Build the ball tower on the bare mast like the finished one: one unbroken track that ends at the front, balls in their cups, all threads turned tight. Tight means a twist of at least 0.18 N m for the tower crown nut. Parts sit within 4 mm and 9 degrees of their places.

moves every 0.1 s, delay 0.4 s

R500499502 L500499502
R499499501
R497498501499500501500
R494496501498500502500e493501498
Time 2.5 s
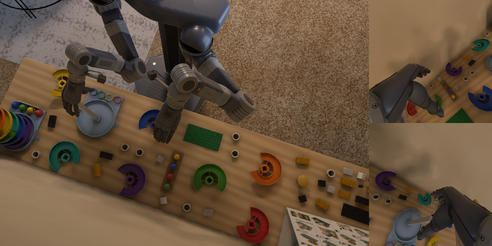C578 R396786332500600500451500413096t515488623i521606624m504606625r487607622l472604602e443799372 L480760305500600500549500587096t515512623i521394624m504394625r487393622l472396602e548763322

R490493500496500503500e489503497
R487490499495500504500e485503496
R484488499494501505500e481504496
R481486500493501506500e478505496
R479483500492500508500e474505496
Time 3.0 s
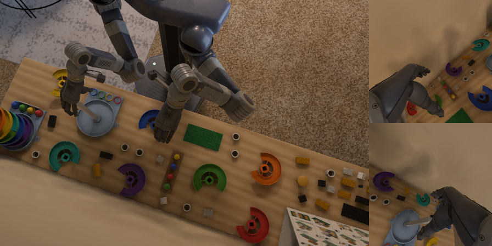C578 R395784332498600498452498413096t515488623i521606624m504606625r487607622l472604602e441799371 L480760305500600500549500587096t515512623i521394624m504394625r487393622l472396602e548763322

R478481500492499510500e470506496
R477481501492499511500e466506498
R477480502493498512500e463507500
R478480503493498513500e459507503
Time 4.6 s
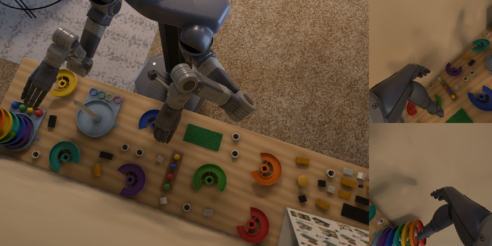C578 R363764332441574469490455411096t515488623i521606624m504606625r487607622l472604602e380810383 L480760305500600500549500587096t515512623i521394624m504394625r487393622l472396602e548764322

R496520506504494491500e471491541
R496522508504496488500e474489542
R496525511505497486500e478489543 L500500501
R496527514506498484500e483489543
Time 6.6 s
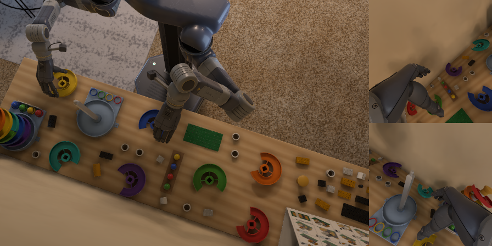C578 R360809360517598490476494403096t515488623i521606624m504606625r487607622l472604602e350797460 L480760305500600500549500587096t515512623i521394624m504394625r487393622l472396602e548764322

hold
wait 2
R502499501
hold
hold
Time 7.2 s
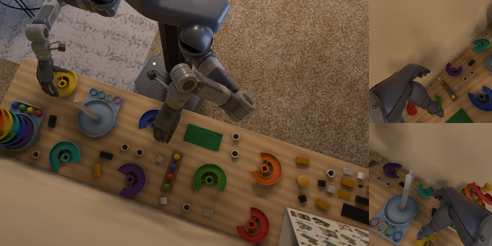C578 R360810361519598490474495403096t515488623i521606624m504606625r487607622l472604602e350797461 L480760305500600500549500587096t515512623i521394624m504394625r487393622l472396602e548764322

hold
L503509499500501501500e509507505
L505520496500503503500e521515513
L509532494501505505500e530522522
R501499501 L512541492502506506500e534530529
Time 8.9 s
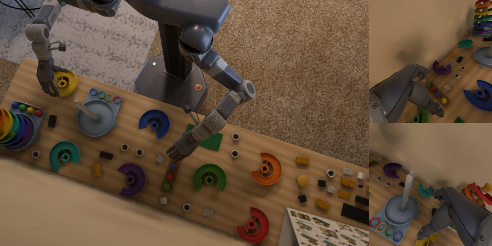C578 R361810361519598490474495403096t515488623i521606624m504606625r487607622l472604602e350796461 L491811294476596511567508574096t515512623i521394624m504394625r487393622l472396602e561812351

hold
hold
hold
L501499501
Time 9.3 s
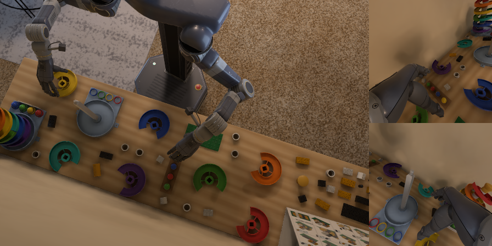C578 R360810361519598490474495403096t515488623i521606624m504606625r487607622l472604602e350796461 L492814294475596512568508573096t515512623i521394624m504394625r487393622l472396602e560815353

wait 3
R501501501 L500501501
R501506501e499506499 L500506501e501506499
R500514501e499513499 L501513501e501514499
R500520501e500520499 L501520501e500520500
R500524501e501524500 L500525501e499523502
R500524501e501523500 L500524501e499523501
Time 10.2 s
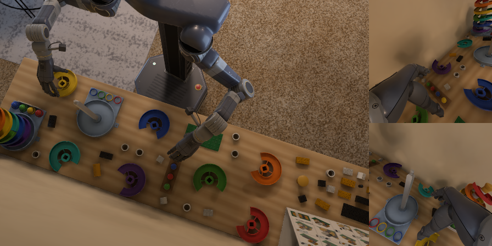C578 R361810361519598490475495403096t515488623i521606624m504606625r487607622l472604602e350797461 L492814294476596511568508573096t515512623i521394624m504394625r487393622l472396602e560815353

R500522501e500521500 L500521501e499522500
R500520501e500520499 L501520501e499521499
R501520501e500521499 L501520501e500520499
R501520501e500520499 L500520501e500520499
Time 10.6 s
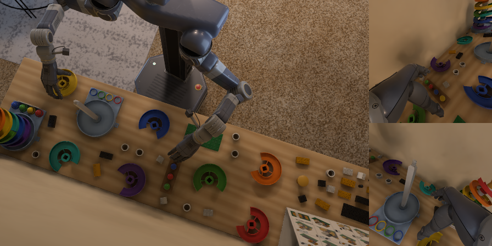C578 R361820361519598490475495403096t515488623i521606624m504606625r487607622l472604602e351805462 L492824294476596512568508573096t515512623i521394624m504394625r487393622l472396602e560823354

R501520501e500520499 L500520501e500520499
R500519501e499520499 L500519501e500520499
R500517501e499519498 L501517501e500519498
R500512501e497514498 L501512501e501515496
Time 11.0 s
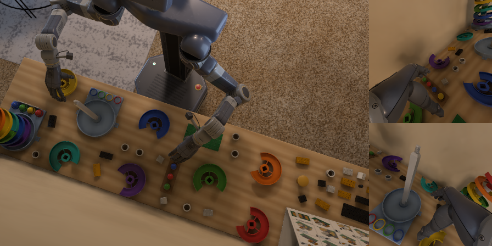C578 R361830361519598490474495403096t515488623i521606624m504606625r487607622l472604602e351815462 L492833294476596512568508573096t515512623i521394624m504394625r487393622l472396602e560833354

R500505501e498507498 L500505501
hold
R501500501
hold
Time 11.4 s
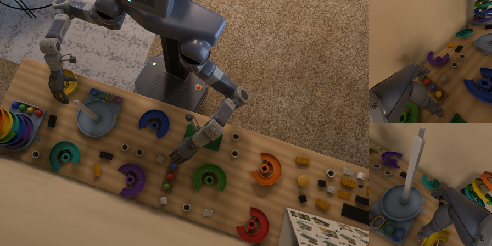C578 R360837361519598490474495403096t515488623i521606624m504606625r487607622l472604602e351824462 L492841294475596512568508573096t515512623i521394624m504394625r487393622l472396602e560842354

hold
hold
Ri499500500m500495500r500499500
Ri497500500m500471496r500482501l500495503
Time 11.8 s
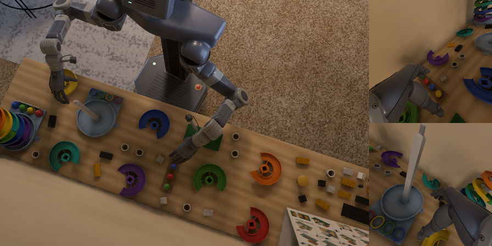C578 R360839361519598490474495403096t515488623i521606624m504606625r487607622l472604602e350825461 L492842294475596512568508573096t515512623i521394624m504394625r487393622l472396602e561844353

Ri495500500m501446477r501452490l503467506
Ri495500500m502447460r502437461l507440489
Rm502468455r502455449l507442460
Rm501489470r501481460l502469454
Rr501498480l501494468
Rl501501491
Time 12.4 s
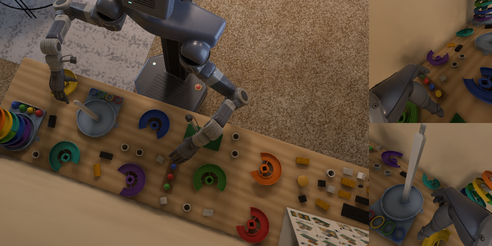C578 R360839361519598490474495403088t515488623i518605624m504576620r488586622l472595607e350826461 L492842294475596512568508573096t515512623i521394624m504394625r487393622l472396602e561844353

Rr500500495l501500498
R500500500t500502501i500494502l500500498
R495502493501498503500t500511502i500484502
R487505483502496507500t500512501i500484501l500500498
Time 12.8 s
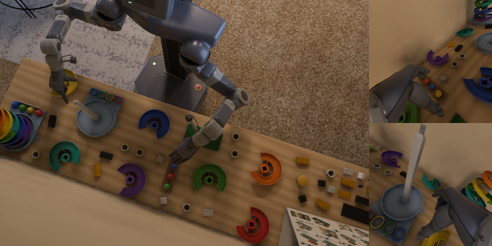C578 R360839361519598490474495403072t515488623i515605624m506544575r490540571l478539564e350826461 L492842294475596512568508573096t515512623i521394624m504394625r487393622l472396602e561844353

R479509472503494510500t500513501i500489500
R474512465503493513500i500491499e488486467
R471513461503492514500i500495500e489484465
R470512461503491515500t500503498i500495500
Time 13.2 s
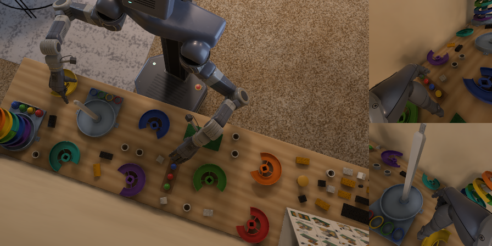C578 R359839360518598491476495403066t515490624i515599626m506544574r490540566l478539560e349825460 L492842294475596512568508573096t515512623i521394624m504394625r487393622l472396602e561844353

R470513461502492515500t500507499i500496500 L501500501
R471513461501492515500t500510500
R471513461501492516500t500506500i500492499m500500499e500493465
R470513461500492516500t499500500i500499500m501500500e502493466
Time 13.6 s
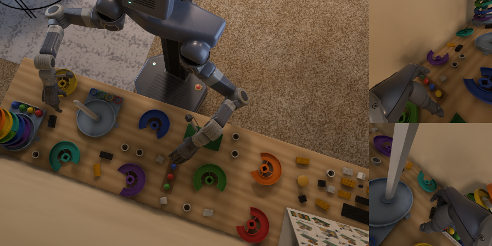C578 R348844345501600497487497401045t515504625i515584625m506544574r490540566l478539560e344820446 L492842294476596512568508573096t515512623i521394624m504394625r487393622l472396602e561844353

R469513461500492516500t500504500i500495500e505497466
R470514462499492515500t501517498i501485498m500500498r500501498l501501498e507499465
R470514462498492515500t501500500i500501500m499500500r501500500l501500500
R470514462498492516500t500497500i500507501r500500501
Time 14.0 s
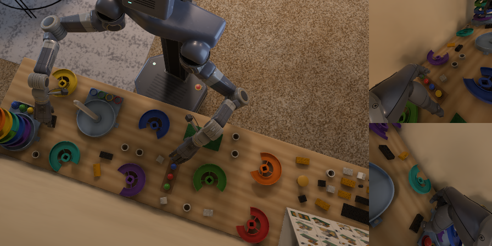C578 R335850330482598499499499400036t515511625i515580625m506544574r490540566l478539560e343816430 L492843294476596512568508573096t515512623i521394624m504394625r487393622l472396602e561844353

R471514463498492515500i499511501m500500501
R472513464497492514500
R477511472497494512500
R483508481498496509500 L500499501
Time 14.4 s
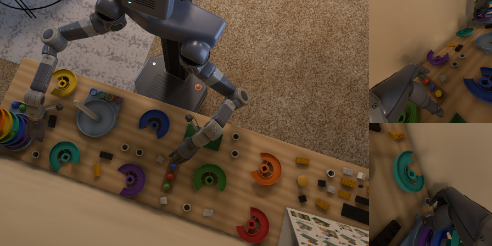C578 R319856310458590495513501401020t516521624i516569624m506544573r490540565l479539559e346815414 L492843294476596512568508573096t515512623i521394624m504394625r487393622l472396602e561844354

R490503490498498505500
R496501496
R499500500499499501500
R500500501
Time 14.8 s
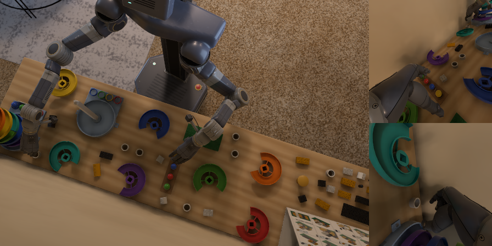C578 R307862294441580488524502403033t515514624i515579625m506544574r490540566l479539560e354817398 L492843294476596512568508573096t515512623i521394624m504394625r487393622l472396602e561844354

hold
hold
hold
R507511499
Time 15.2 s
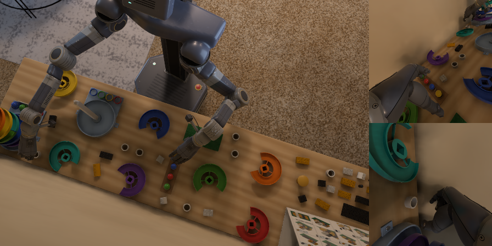C578 R304863290438577485526502403033t515513624i515580625m506544574r490540566l479539560e357817394 L492842294475596512568508573096t515512623i521394624m504394625r487393622l472396602e561844354

R513524498
R512527498
R506523499
R503518501
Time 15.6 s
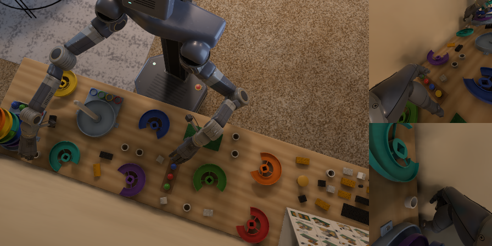C578 R304864290438577485526502403033t515513624i515580625m506544574r490540566l479539560e357817394 L492842294475596512568508573096t515512623i521394624m504394625r487393622l472396602e561844354

R502512501
R500506502
hold
hold
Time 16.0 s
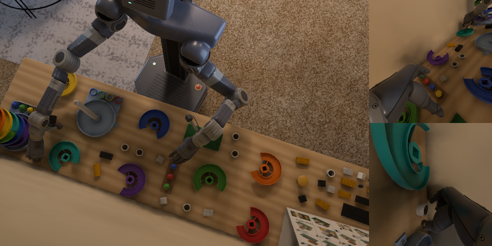C578 R308874289438577485526502403033t515513624i515580625m506544574r490540566l479539560e359823393 L492843294475596512568508573096t515512623i521394624m504394625r487393622l472396602e561844353

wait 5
Rt500506500i500495500
hold
Rt500506500i500495500
Rt500504500i500495500
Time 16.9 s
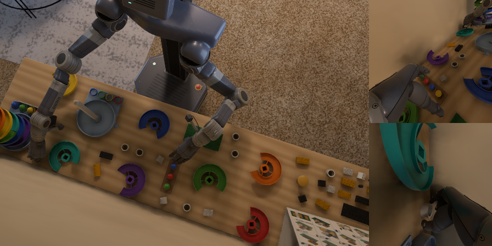C578 R308878289438577485526502403033t515513624i515580625m506544574r490540566l479539560e361824392 L492843294475596512568508573096t515512623i521394624m504394625r487393622l472396602e561844354

Rt500504500i500495500
Rt500504500i500495500
Rt500504500i500495500
Rt500501500i500498500
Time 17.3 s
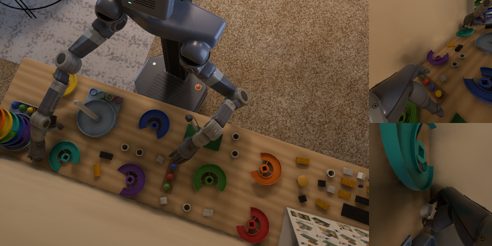C578 R308878289438577485526502403025t515519625i515575625m506544574r490540566l479539560e361824392 L492843294475596512568508573096t515512623i521394624m504394625r487393622l472396602e561844354

Rt500505499i501494499m500500499r500500499l500500499
Rt500510498i501490498m500500497r500500497l500500497
R503495502t500512497i501489497l501500497e496495501
R506489502t501513497i502488497m500500497r500500497
R510481503m500500497r500500497l501501497
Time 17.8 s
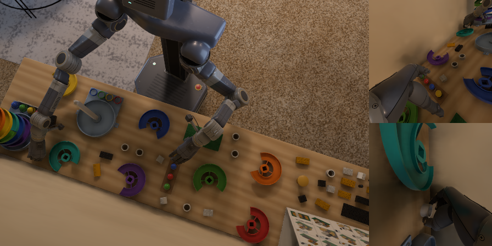C578 R308878289438577485526502403020t515522625i515571626m506544574r490540566l479539560e361824392 L492843294475596512568508573096t515512623i521394624m504394625r487393622l472396602e561844354

R515475506500501500500i501488498m500500497
R517472514500502500500m500500497r500500497
R520472526500503500500m500500497r500501497l500500498
R521475535500504500500
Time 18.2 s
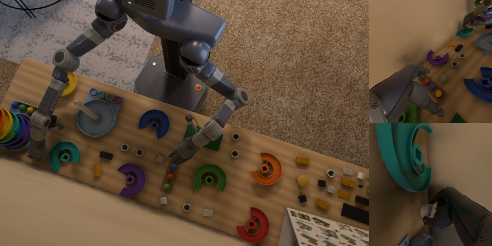C578 R309875289438577485526502403018t515523624i515570625m506544570r490540563l479539557e359822393 L492843294475596512568508573096t515512623i521394624m504394625r487393622l472396602e561844353

R520479540500505499500i502487497m500500497r500501497l500500498e484496535
R519484543500506499500e487497536
R519490544501506500500e490500536
R519495545501506500500m500501498r500501499l500501499
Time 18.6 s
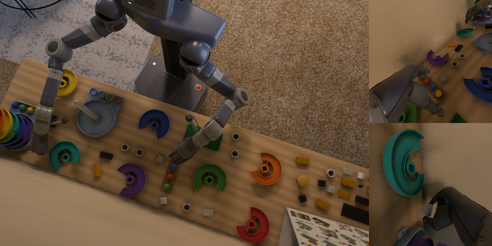C578 R318863297437576487523502403018t515524624i515570626m506544567r490540559l479540554e351819404 L492843294475596512568508573096t515512623i521394624m504394625r487393622l472396602e561844353

R519500545501506499500
R519505545500506499500
R518510545500506500500r499501499l500501499e502512533
R517512543501505500500
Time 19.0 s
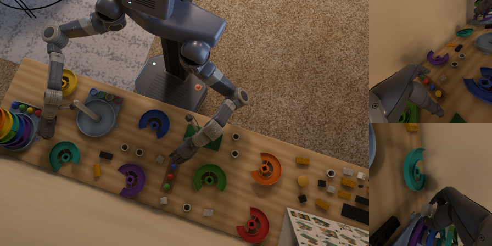C578 R325857314436576491516502401018t515523624i515570626m506544564r490541557l479540552e345818421 L492843294475596512568508573096t515512623i521394624m504394625r487393622l472396602e561844353

R517514540501505499500
R514513533501505499500
R510509524
R506506516501502500500
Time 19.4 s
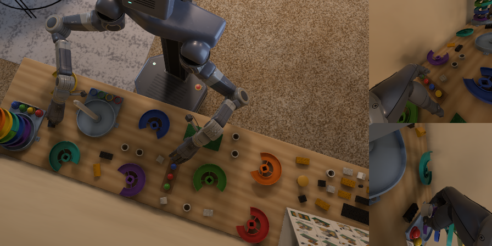C578 R334859336435576497506501400019t515523624i515570626m506545563r490542556l478541551e345823437 L492842294475596512568508573096t515512623i521394624m504394625r487393622l472396602e561844353

R503503509
hold
R501500502
hold
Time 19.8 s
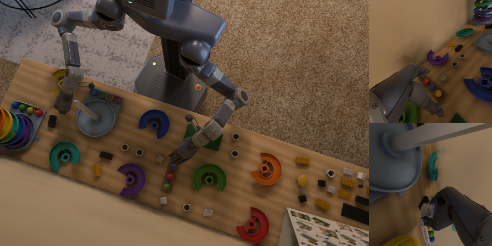C578 R340864349436577501501502400019t515523624i515570626m506545563r490542556l478542551e348829448 L492842294475596512568508573096t515512623i521394624m504394625r487393622l472396602e561844353

R500500501
hold
hold
hold
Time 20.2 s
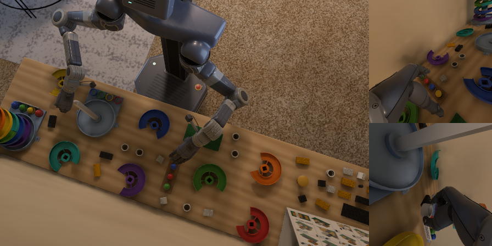C578 R341865350436577502500502400019t515523624i515570626m506545563r490542556l478542551e349830449 L492843294475596512568508573096t515512623i521394624m504394625r487393622l472396602e561844353

hold
hold
R500500500
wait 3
R500512501499500500500e502504503
R499524501
R499525501499500500500
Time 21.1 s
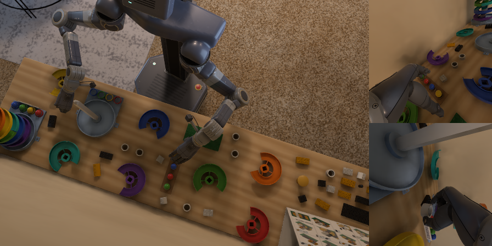C578 R340865350436577502500502400019t515523624i515570626m506545563r490542556l478542551e349830449 L492843294475596512568508573096t515512623i521394624m504394625r487393622l472396602e561844353

R500519501
R501513501
R500509501
R500504501
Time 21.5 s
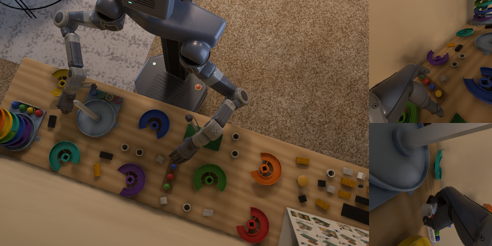C578 R340870350436577501500502400019t515523624i515570626m506545563r490542556l478542551e350832450 L492843294475596512568508573096t515512623i521394624m504394625r487393622l472396602e561844353

hold
hold
Rt501506499i501494499
Rt499500500i500499500
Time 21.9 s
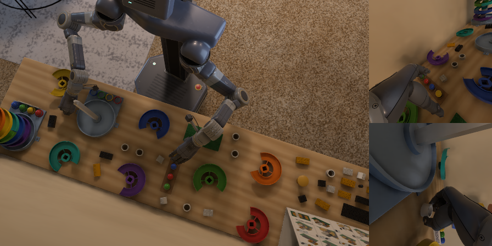C578 R340877350436577501500501400019t515523624i515570626m506545563r490542556l478542551e352836451 L492842294475596512568508573096t515512623i521394624m504394625r487393622l472396602e561844353

Rt500498500i500502500
R500500500t500497500i500503500
Rt500497500i500504500
Rt500496500i500505500m500499503r500499502l500499501
Rt500497500i500503500m500499506r501497503l501497503
Rm500500507r500499506l501498505
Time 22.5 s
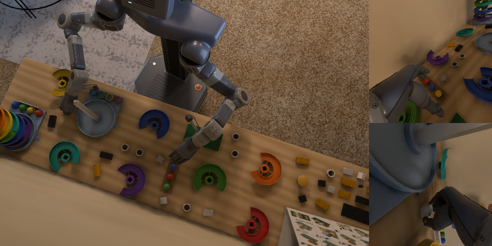C578 R340877350436577501500501400021t515522624i515571626m506545563r490542556l478542551e352836451 L492842294475596512568508573096t515512623i521394624m504394625r487393622l472396602e561844353

Rm500500506r500499504
Rm500500506r500500503
Rr500500502l500501503
Rr500500502
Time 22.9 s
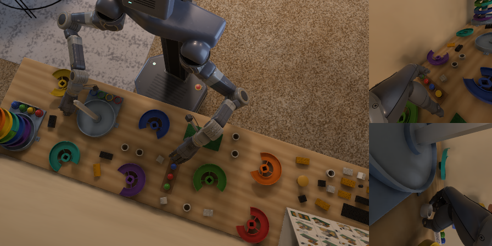C578 R340878350436577501500501400027t515518624i515576626m506544565r490541558l478540552e352836451 L492843294475596512568508573096t515512623i521394624m504394625r487393622l472396602e561844353

Rr500500502l500500502
Rr500500502l500500501
Rr500500502
Rr500500502l501500501 Lm500501500
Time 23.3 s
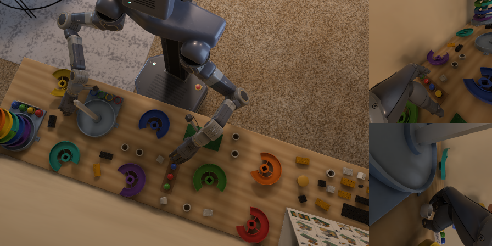C578 R340878350436577501500501400028t515517624i515576626m506543573r490540562l478539556e352836451 L492843294475596512568508573096t515512623i521394624m504394625r487393622l472396602e561844353

Li498500500m500515500r500508501l500501501
Li496500500m500547485r500538496l502520507
Rl500499501 Li495500500m501555465r502563471l505552498
Lm502543453r502555450l507563471
Li498500500m502519463r503528451l505543452
Ll502514460
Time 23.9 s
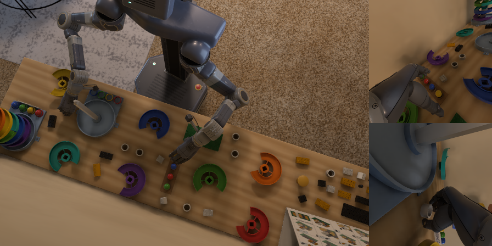C578 R340878350436577501500501400028t515517624i515576626m506544574r490540566l479540559e352836451 L492842294475596512568508573096t515512623i521394624m504397625r487395622l472396602e561844353

Ll500500482
Lr500499497l500499496
R500494501 L495501498t500492501i500508501r500500498l501500498
R500485501 L485505494500499500500t500488501i500511501
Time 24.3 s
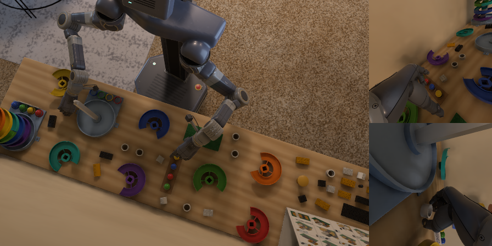C578 R340878350436577501500501400028t515517624i515576626m506544574r490540566l479539560e352836451 L492842294475596512568508573071t515512623i516396624m506455580r490460577l479462579e561844353

R501475502500500498500 L474508490500498499500t500487501i500512501
R501468505500501495500 L466511486500497498500t500488500i500513500
R501468509499502491500e492480506 L461513484500496498500t500487500i500514500
R501473513498503486500 L459513483499496499500t500487500i500512500
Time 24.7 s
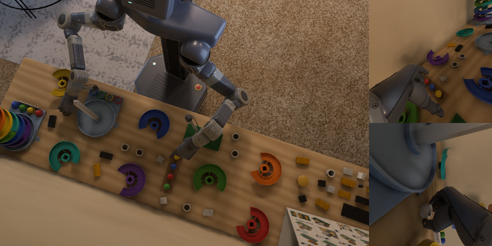C578 R340877350436577501500501400028t515517624i515576626m506544574r490540566l479539560e352836451 L491843293475596512567508573069t515511623i516397624m506457574r490460567l478461561e560844353

R502477515498504484500 L458513483499496499500t500489500i500509500m500500499l500500499e479495475
R503479516498504483500 L458514483500496499500t500498500i500503500m500499500l500499500e477493475
R503480516498504483500 L458514482500496499500t500495500i500507500
R502480515497504484500 L458513482499496498500t501482497i501520496m500500498r500499498l500499498
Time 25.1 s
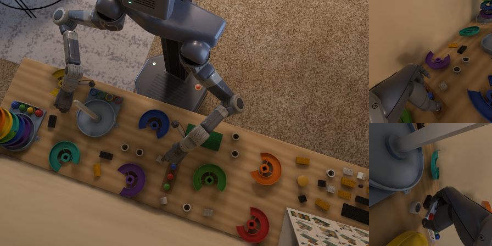C578 R341864352442581501499501400028t515517624i515576626m506544574r490540566l479539560e349829452 L477848287477597511565506576043t515494624i516414625m506457574r490460566l479461560e554843344

R502480515497504484500 L459513483499496498500t500497500i500503500m500501500r500499500l500501500
R503480516496504483500 L462513484500496499500t499504500i499493500m500500501l500501500
R503480516496504483500 L469510487500496500500t499510501i499487502r500500501
R503481516496504483500 L477507490499497500500e482494489
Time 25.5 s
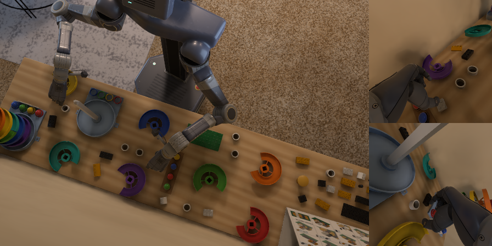C578 R343855358464593501492498400028t515517624i515576626m506544574r490540566l479539560e349825459 L458854279479597511560505580031t515486624i516423625m506456574r490460566l479461559e544841333

R503481516496504484500e505500512 L486504494
R503480516495504484500e506500512 L494502497i500499500
R503480516495505484500 L499500499
R503482516495505484500
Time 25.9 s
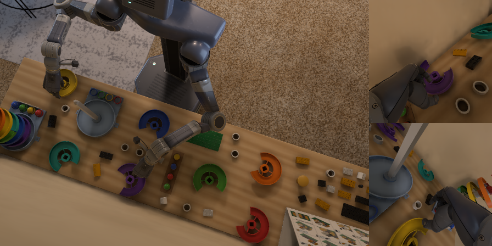C578 R344847365489599497486495401028t515517624i515576626m506544574r490540566l479539560e352825465 L441860272481598510556503583028t515483624i515424625m506456574r490459566l479461559e530839325

R502486512496503488500
hold
hold
hold
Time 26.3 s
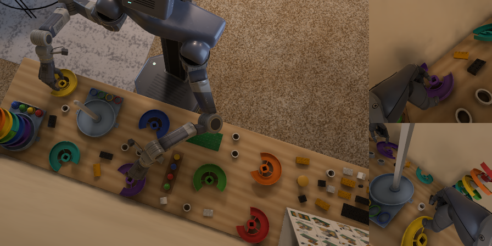C578 R346838372513599489477492403028t515517624i515576626m506544574r490540566l479539560e355826471 L437861270481598509555503584031t515485624i515421625m506456575r490460566l479461559e528837323

hold
R501499501 L501514502
L502527502500499500500
L502529501
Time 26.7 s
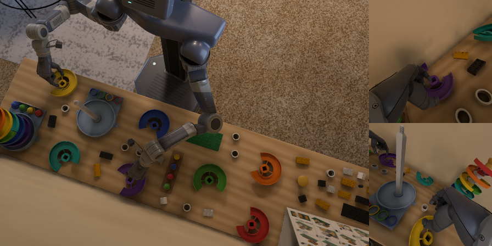C578 R347835374523596485474491404028t515517624i515576626m506544574r490540566l479539560e356827473 L437861270480598509555504584031t515485624i515421625m506456575r490460566l479461559e528837323

L502524501
L502518501
L501512501
L500507501
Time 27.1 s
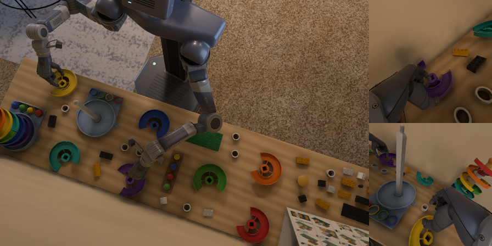C578 R347835374523596485474491404028t515517624i515576626m506544574r490540566l479539560e356827473 L437867270480598509554503584031t515485624i515421625m506456575r490460566l479461559e528841325

hold
hold
hold
Lt500495500i500505500
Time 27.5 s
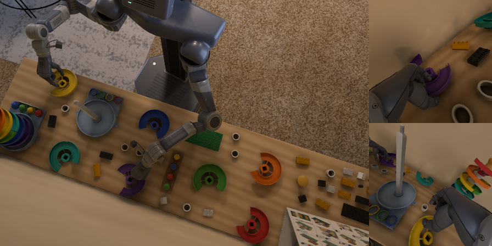C578 R347835374523596485474491404028t515517624i515576626m506544574r490540566l479539560e356827473 L437876270480598509554503584031t515485624i515421625m506456575r490460566l479461559e528845328

hold
Lt500495500i500505500
Lt500496500i500505500
Lt500496500i500505500
Li500505500
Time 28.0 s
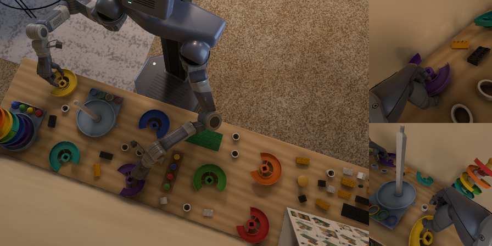C578 R347835374523596485474491404028t515517624i515576626m506544574r490540566l479539560e356827473 L437877270480598509554504584030t515484624i515422625m506456575r490460566l479461559e527845328

Lt500496499i500504499m500500499
Lt501489498i501512498m500500497r500500498l500499498
Lt502481495i503518495r500500497l501500497
Lt502481495i503519495m500500497l501499497
L502495502t502479495i503520494m500500497r500500497l501499497
